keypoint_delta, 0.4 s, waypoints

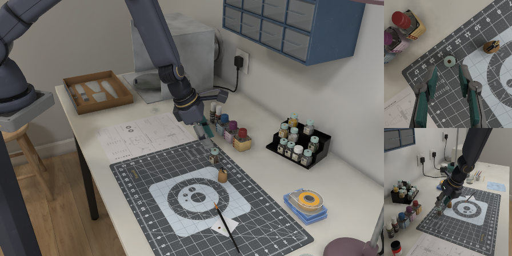R 42 530 834, 41 91 10, -10 15 -98, 34. Camera 614, 0 51 86, 100 1 0

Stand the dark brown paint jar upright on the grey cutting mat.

R458433493505493543496506458
